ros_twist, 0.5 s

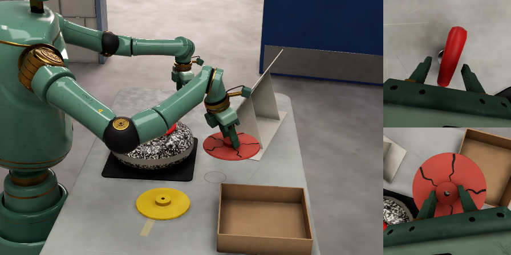R 581 -365 218, 35 7 -93, 15 -99 -2, 45. L 618 301 59, 1 -1 -100, 17 -99 1, 65. Base. Camera 74 -1718 990, 25 86 -46, 96 -27 1

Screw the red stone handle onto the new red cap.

right_twist: {linear: {x: 0.000, y: 0.000, z: 0.000}, angular: {x: 0.00, y: 0.00, z: 0.00}}
right_gripper: {position: 0.035}
left_twist: {linear: {x: -0.001, y: 0.000, z: -0.002}, angular: {x: 0.00, y: 0.00, z: 0.00}}
left_gripper: {position: 0.000}
cmd_vel: {linear: {x: 0.000, y: 0.000}, angular: {z: 0.000}}
